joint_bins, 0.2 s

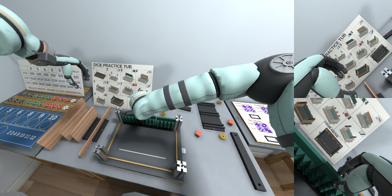R joints 119 21 -99 99 92 -84 132, 472 95 114, -1 -1 -100, 100 4 -1, 4, tips 13 31 105, 21 47 106, 5 46 105. L joints 105 109 -66 125 122 -90 71, 430 333 322, 0 0 -100, -100 0 0, 39, tips 13 -13 104, 20 -65 105, 5 -65 105. Torso joints 208. Base. Camera 169 20 516, 72 17 -67, 20 -98 -3

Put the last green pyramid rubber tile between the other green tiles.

127 128 127 129 127 128 129 0 129 127 128 127 127 128 128 127 127 128 128 128 128 128 128 128 125 128 128 128 128 128 128 128 128 128 128 128 128 128
